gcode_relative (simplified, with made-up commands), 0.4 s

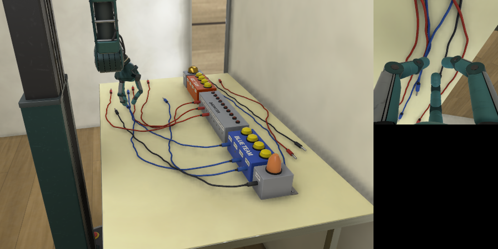R 134 284 865, -6 -8 -100, -99 10 5, 26, tips 0 -21 153, 18 10 152, -18 11 153. Base. Camera 90 -1057 1417, 19 87 -45, 98 -22 -1

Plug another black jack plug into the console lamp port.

G91 G1 X-39.8 Y50.9 Z-18.9 A3.0 B-2.8 C12.4 S26.0
